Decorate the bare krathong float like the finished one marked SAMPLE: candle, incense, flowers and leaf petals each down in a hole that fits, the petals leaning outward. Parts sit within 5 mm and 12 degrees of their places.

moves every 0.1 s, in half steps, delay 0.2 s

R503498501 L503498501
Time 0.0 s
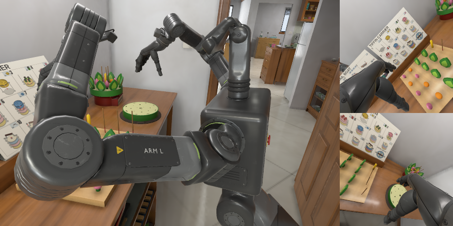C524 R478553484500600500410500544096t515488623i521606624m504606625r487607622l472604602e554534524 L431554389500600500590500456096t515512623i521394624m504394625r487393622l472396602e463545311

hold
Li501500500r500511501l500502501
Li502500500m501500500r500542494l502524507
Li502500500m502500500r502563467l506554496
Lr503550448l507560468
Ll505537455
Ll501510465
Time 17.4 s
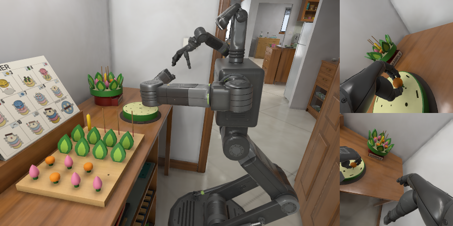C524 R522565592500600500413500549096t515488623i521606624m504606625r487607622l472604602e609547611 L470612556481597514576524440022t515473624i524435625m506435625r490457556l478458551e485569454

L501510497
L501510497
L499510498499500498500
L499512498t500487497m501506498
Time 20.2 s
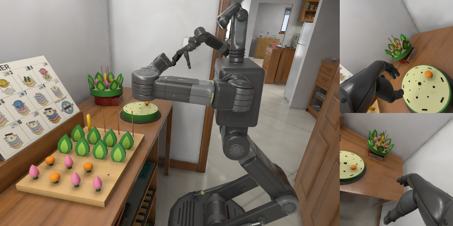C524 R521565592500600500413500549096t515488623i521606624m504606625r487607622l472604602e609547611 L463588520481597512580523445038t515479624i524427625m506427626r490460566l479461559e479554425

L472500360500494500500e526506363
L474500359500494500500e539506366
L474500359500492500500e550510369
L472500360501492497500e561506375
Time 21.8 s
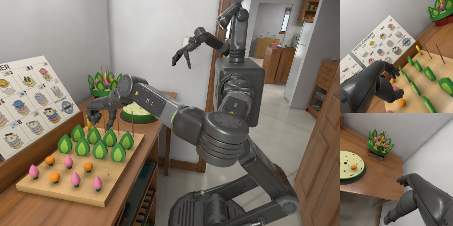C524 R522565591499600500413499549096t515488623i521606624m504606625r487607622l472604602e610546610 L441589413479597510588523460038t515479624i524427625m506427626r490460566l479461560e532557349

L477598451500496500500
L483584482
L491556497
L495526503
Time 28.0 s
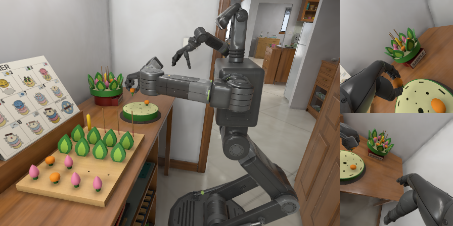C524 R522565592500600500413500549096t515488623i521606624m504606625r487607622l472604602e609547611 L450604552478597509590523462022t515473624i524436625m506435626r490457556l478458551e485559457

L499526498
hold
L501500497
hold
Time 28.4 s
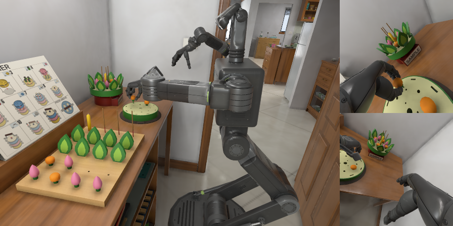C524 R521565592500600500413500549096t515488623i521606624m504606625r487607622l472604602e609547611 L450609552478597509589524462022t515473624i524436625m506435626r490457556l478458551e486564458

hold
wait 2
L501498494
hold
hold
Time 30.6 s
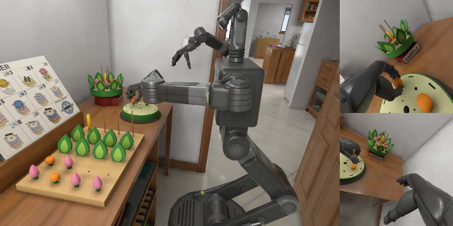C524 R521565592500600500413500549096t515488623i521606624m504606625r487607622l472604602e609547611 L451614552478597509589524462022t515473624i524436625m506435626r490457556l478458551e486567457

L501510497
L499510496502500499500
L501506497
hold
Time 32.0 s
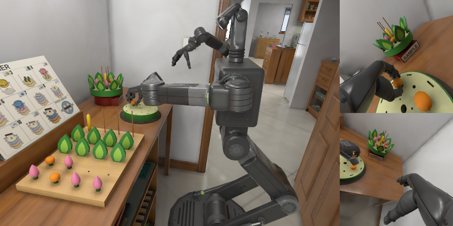C524 R521565592500600500413500549096t515488623i521606624m504606625r487607622l472604602e609547611 L451616552479597510590524462027t514475624i524434625m506433626r490457556l478458551e486569457

L499494498t500501500m500497499r500501502l500501501
L499472498t501503500i500495500m500495499r500502506l501502505
L499442496r500501504l500501504
L499406484r500503504l501502504
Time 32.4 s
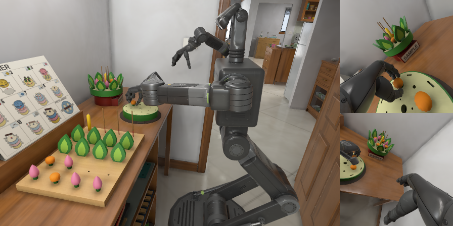C524 R521565592500600500413500549096t515488623i521606624m504606625r487607622l472604602e609547611 L450613552479597510590524462035t515478624i524429625m506428625r490458560l478460554e486568457

L494386466t500501500r500502504l501502503
L487392434l501501503e478442438
L482412404e475442411
L475446380r500500502l500500501e476460388
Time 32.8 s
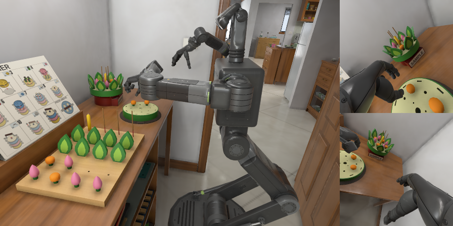C524 R522565592499600500413500549096t515488623i521606624m504606625r487607622l472604602e609547611 L449595545478597511589524462038t515479624i524427625m506427625r490461564l479462557e483558450

L474472366l500500501e483482377
L473492362r500499501l500500501e493498373
L472496360r500499501e502504369
L472500360e513506371
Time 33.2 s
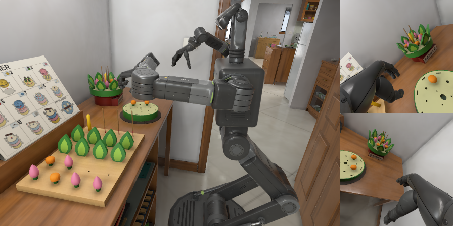C524 R521565592500600500413500549096t515488623i521606624m504606625r487607622l472604602e609547611 L443587517478597511589524462038t515479624i524427625m506426625r490460565l479461559e479553426

L473500362e523508375
L473498362e534504377
L474500363e541508384
L473498362e550504388
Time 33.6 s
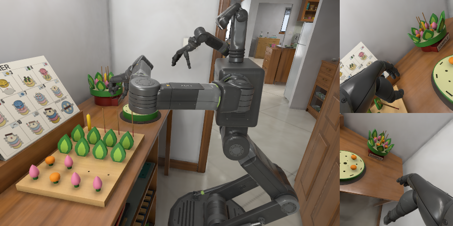C524 R521565592500600500413500549096t515488623i521606624m504606625r487607622l472604602e609547611 L438588493479597510590524462038t515479624i524427625m506426625r490460566l479461559e483555400

L473500362e558504392
L471498363498500501500
L470498361
L473500362
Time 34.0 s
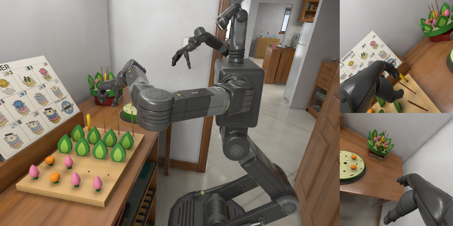C524 R521565592499600500413500549096t515488623i521606624m504606625r487607622l472604602e610547611 L433587466478597510589524462038t515479624i524427625m506426625r490460566l479461559e494556378

L473498362
L471498363e569496437
L471498363
L471498363
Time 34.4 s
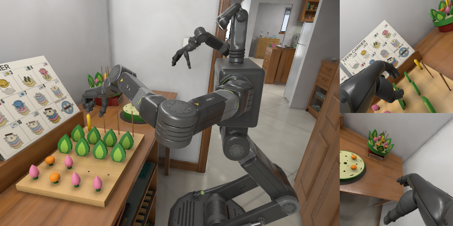C524 R522565592499600500413500549096t515488623i521606624m504606625r487607622l472604602e610547610 L426587435478597510589524462038t515479624i524427625m506426625r490460566l479461559e508557363

L471500363
L471502363
L471508366
L470532376
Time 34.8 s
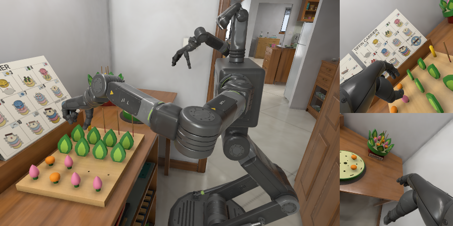C524 R522565592500600500413500549096t515488623i521606624m504606625r487607622l472604602e610547610 L421587407478597510589524462038t515479624i524427625m506426625r490460566l479461559e519557355

L471560392497500499500
L474586424
L477596455e493518504
L485582481
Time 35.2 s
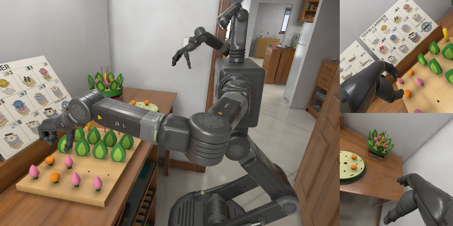C524 R522565591499600500413499549096t515488623i521606624m504606625r487607622l472604602e610547610 L416598389478597509589524462038t515479624i524427625m506426625r490460566l479461559e522560354

L489552495
L497524502
L499510503
hold
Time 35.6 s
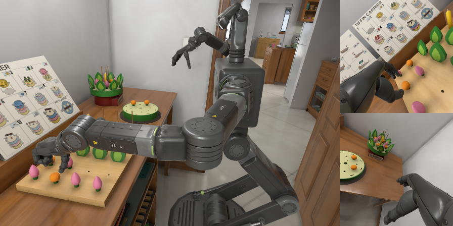C524 R521565591499600500413499549096t515488623i521606624m504606625r487607622l472604602e610547610 L414610387479597509589523462038t515479624i524427625m506426625r490460566l479461559e520563355

hold
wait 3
L499498503
hold
L499498503
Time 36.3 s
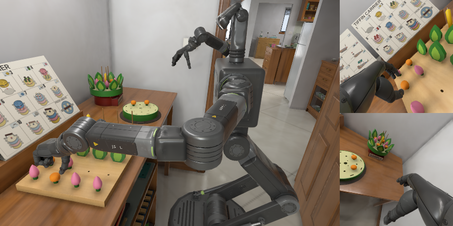C524 R522565591500600500413500549096t515488623i521606624m504606625r487607622l472604602e610547610 L414610387478597509589523462038t515479624i524427625m506426625r490460566l479461559e520563355

L499498503
hold
hold
hold
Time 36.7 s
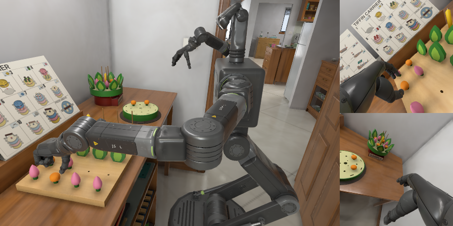C524 R522565591500600500413499549096t515488623i521606624m504606625r487607622l472604602e610547610 L414610387478597509589523462038t515479624i524427625m506426625r490460566l479461559e520563355

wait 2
L496514501
L494528502
L492540503
L491538504501500502500
L491536504
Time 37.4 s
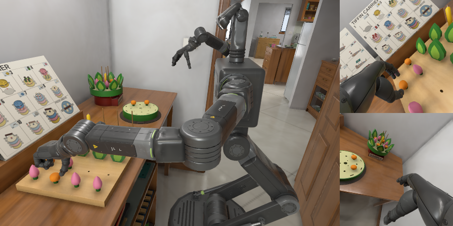C524 R522565591500600500413499549096t515488623i521606624m504606625r487607622l472604602e610547610 L412616388478597509589524462038t515479624i524427625m506426625r490460566l479461559e519565356

L492530503t500497500i500502500m500503500
L496518501t500495500i500505500m500505500
L498506501t500495500m500505500
Lt500496500i500505500m500505500
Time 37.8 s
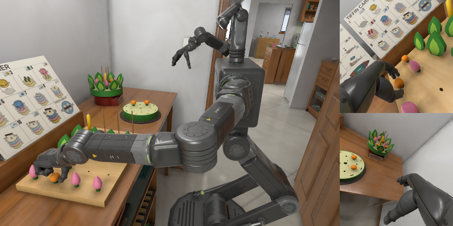C524 R521565591500600500413500549096t515488623i521606624m504606625r487607622l472604602e610547610 L411621388478597510589524462033t515477624i524429625m506429625r490460566l479461559e517567357

Lt500496500i500505500m500505500
Lt500496500i500505500m500505500
Lt500501500i500502500m500499500
Lt500494499m500502499r500500499
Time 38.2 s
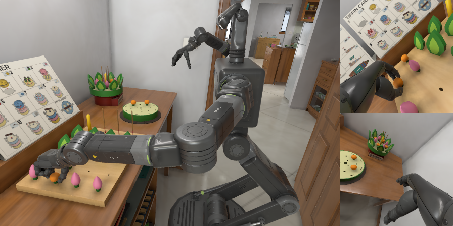C524 R522565591499600500413499549096t515488623i521606624m504606625r487607622l472604602e610547610 L411621388478597510589524462025t515474625i524434626m506434626r490460566l479461559e517567357

Lt501488497i499504499m500505498r500500497l500499498
Lt501486496i499505498l501500497
L498494501t501488497m500506498r500500497l501499497
L498470501t501488497i499507498m500508498r500500497l501499498
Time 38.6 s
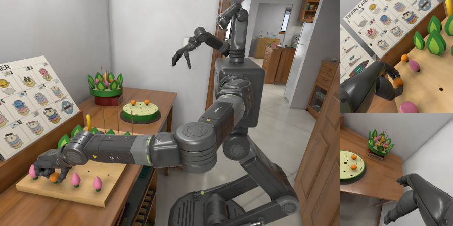C524 R521565591500600500413500549096t515488623i521606624m504606625r487607622l472604602e610547610 L411621388478597509589524462023t515472624i524434626m506434625r490460564l479461557e517567357

L499438503t501488497l500500498
L502402506t501487497r500500497l500500498
L506378513e503460493
L513364530t501486496i499507498m499507497r500500497l500499498e506454494
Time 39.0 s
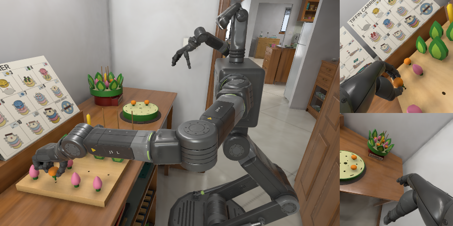C524 R521565591500600500413500549096t515488623i521606624m504606625r487607622l472604602e610547610 L411611388478597509589524462023t515472624i524435625m507435626r491460561l479460555e518564356

L522372551l500499498
L534396581t501485496r499499498
L542424604l500499498
L549458621
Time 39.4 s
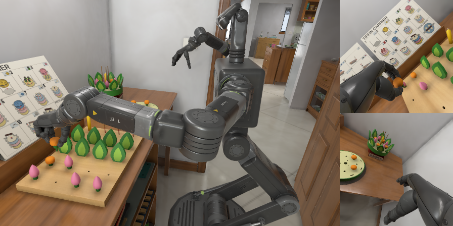C524 R522565591499600500413499549096t515488623i521606624m504606625r487607622l472604602e609547611 L417584401477597509589524462022t515472624i524435625m506435625r490459557l479459552e519556355

L553482630r500499499
L555496634
L556496631e463488527
L556496631r500498499e456488532
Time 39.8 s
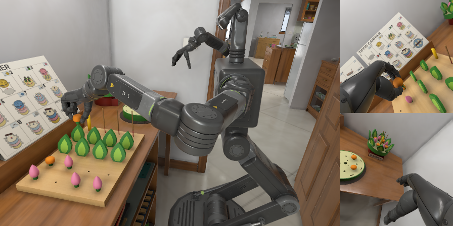C524 R522565592500600500413500549096t515488623i521606624m504606625r487607622l472604602e609547611 L428580426477597509589525462022t515472624i524435625m506435625r490458556l478458551e516555357

L557496633e445488544
L555500634501502497500e437488554
L555496634e432484567
L556498631e429484578
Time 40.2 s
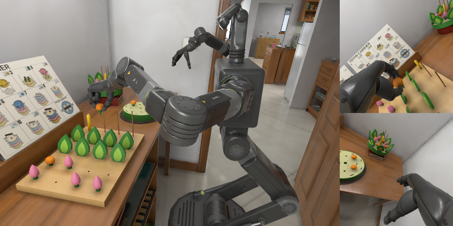C524 R522565592500600500413500549096t515488623i521606624m504606625r487607622l472604602e609547611 L438580450477597509589524462022t515472624i524435625m506435625r490457556l478458551e505552366

L555498629e430482590
L555496629
L556496631
L557498633e443478627
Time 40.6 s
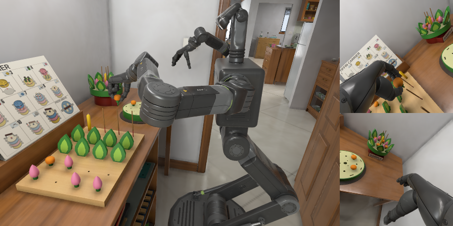C524 R521565592500600500413500549096t515488623i521606624m504606625r487607622l472604602e610547611 L450579479478597509589524461022t515472624i524435625m506435625r490457556l478458551e491549383

L556496631
L555496629
L556498628
L555508627e490488644
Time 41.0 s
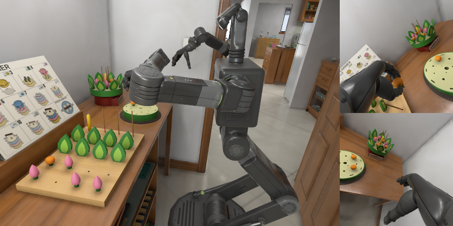C524 R521565592500600500413500549096t515488623i521606624m504606625r487607622l472604602e609547611 L462579506478597509589524461022t515472624i524435625m506435625r490457556l478458551e481545410

L553524623e500498637
L546558606e506520621
L538590586e508546598
L523612552e506566568
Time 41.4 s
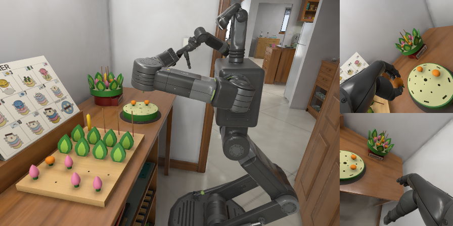C524 R522565592500600500413500549096t515488623i521606624m504606625r487607622l472604602e609547611 L472587530478597509589523461022t515472624i524435625m506435625r490457556l478458551e481545437

L513612527e504590538
L506588508e503582515
L503556501e504564507
L499526498e504534502
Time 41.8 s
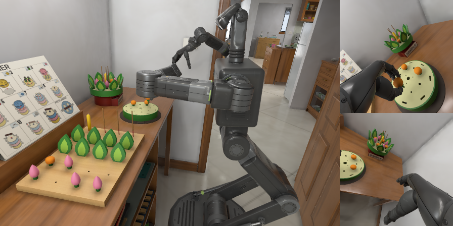C524 R521565592500600500413500549096t515488623i521606624m504606625r487607622l472604602e609547611 L475607536478597509589524461022t515472624i524435625m506435625r490457556l478458551e481560446

hold
hold
hold
hold
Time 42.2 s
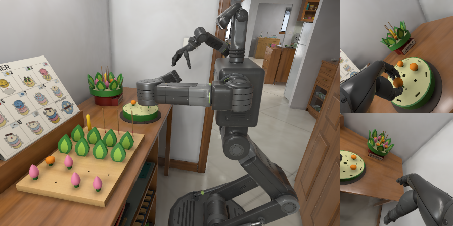C524 R522565592500600500413500549096t515488623i521606624m504606625r487607622l472604602e609547611 L475609536478597509589524461022t515472624i524435625m506435625r490457556l478458551e482565446

hold
L499498496
hold
L499498496
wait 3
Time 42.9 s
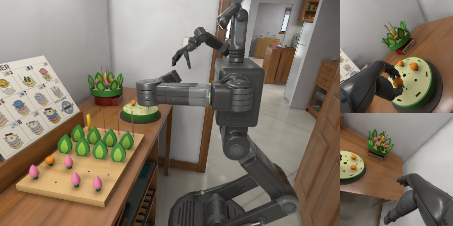C524 R522565592500600500413500549096t515488623i521606624m504606625r487607622l472604602e609547611 L474609535478597509589524461022t515472624i524435625m506435625r490457556l478458551e482565445

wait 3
L501500497
L502506499
L502510499e503518505
L502512499e503524505
L501512497e503520505
L499510498e503516505
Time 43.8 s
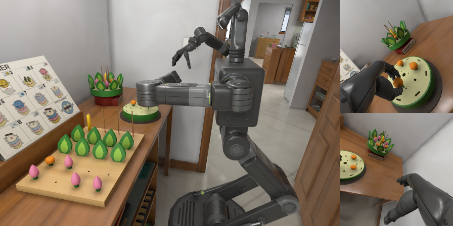C524 R522565592500600500413500549096t515488623i521606624m504606625r487607622l472604602e609547611 L475611535478597509589524461022t515472624i524435625m506435625r490457556l478458551e482567445

L499510498t500486496i498508498e504518502
L501510497e504520502
L501510497e504518502
L501512497503498501500
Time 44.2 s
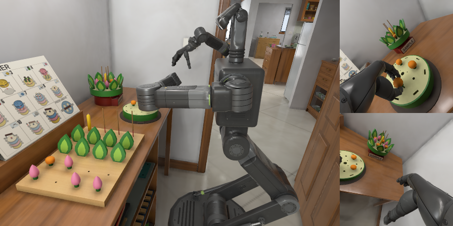C524 R521565592499600500413500549096t515488623i521606624m504606625r487607622l472604602e609547611 L475613536478597509589524461022t515472624i524435625m506435625r490457556l478458551e482571445

L501512497
L499512496503500501500
L501508497e503516498
L501504497
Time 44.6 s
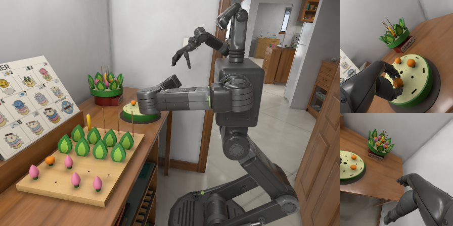C524 R521565592500600500413500549096t515488623i521606624m504606625r487607622l472604602e609547611 L475615535478597510589525462022t515472624i523435625m506435625r490457556l478458551e483574444

hold
hold
Lt500492498i499504499m500504499
L499496498t500499500i500501500m500501500
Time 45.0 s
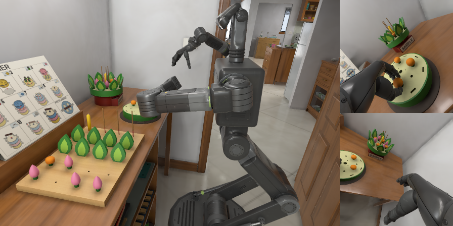C524 R522565592500600500413500549096t515488623i521606624m504606625r487607622l472604602e609547611 L475616535478597511589525462023t515473624i523435625m506435625r490457556l478458551e483575444

Lt500501500i500499500m500499500
Lt500501500i500498500m500498500
Lt500501500i500498500m500498500
Lt500502500i500497500m500497500
Lt500503500i500497500m500497500
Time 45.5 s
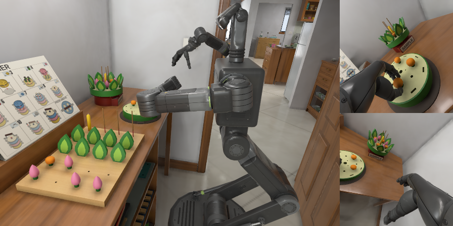C524 R522565592500600500413500549096t515488623i521606624m504606625r487607622l472604602e609547611 L475616535478597511589525462027t515475624i524433625m506433626r490457556l478458551e483575444

L501494497t500502500i500498500r500502502l500501502
L501470497t500504500i500496500m500496500r500501504l500501503
L498438497r500502507l501502506
L491402487500498500500l500500504e491448497
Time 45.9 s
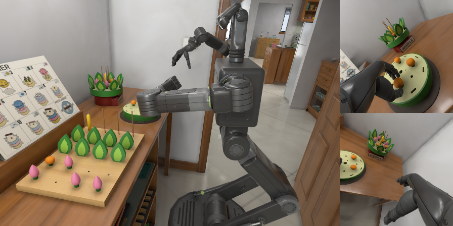C524 R521565592500600500413500549096t515488623i521606624m504606625r487607622l472604602e609547611 L475614535478597511589525462033t514477624i524429625m506429626r490458558l478459552e483574444

L486382471r500500503l500500502e487434484
L470382443500496500500r500500502l500500502e485436459
L455402417500494500500r500501503e485450431
L439438394500492500500e489472404
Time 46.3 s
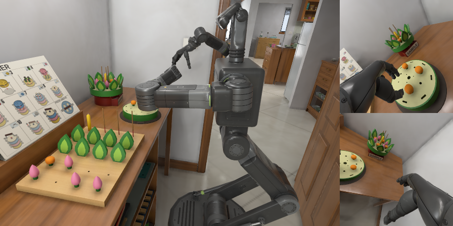C524 R522565592500600500413500549096t515488623i521606624m504606625r487607622l472604602e609547611 L472593530478597511590525463038t514480624i524427625m506427626r490459563l478460557e480563440

L432470379500494500500l500500502e497490387
L429494374499494498500e506504379
L428500373499492498500e515508377
L428502373500492500500l501501500e525508378
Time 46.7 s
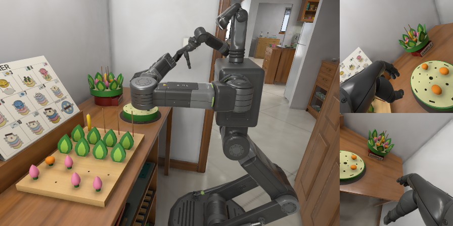C524 R521565592499600500413500549096t515488623i521606624m504606625r487607622l472604602e609547611 L461585511477597510591525467038t514480624i524427625m506427626r490460566l478460559e479560418

L429500374498492501500
L429500374498492501500
L429502374500492500500
L429502374500492500500e547502409
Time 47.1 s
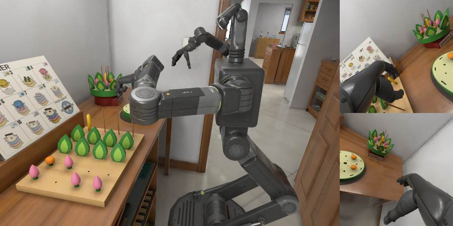C524 R521565592499600500413500549096t515488623i521606624m504606625r487607622l472604602e609547611 L444586483477597508593525472038t514480624i524427625m506427626r490460566l479461559e485562394

L428502373500492500500e548498420
L429502374500492500500e550498426
L429502372500492500500
L428500373500494500500
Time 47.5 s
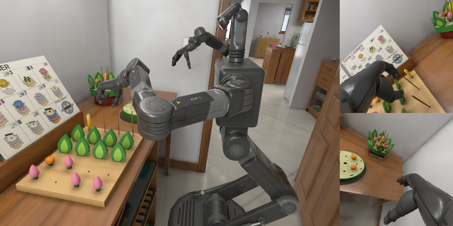C524 R522565592499600500413500549096t515488623i521606624m504606625r487607622l472604602e610547610 L430586458477597506594524477038t514480624i524427625m506427626r490460566l479461559e495562377

L429502374500494500500
L429504374500492500500
L430510376498492501500e524494475
L430530383498492501500e516502485
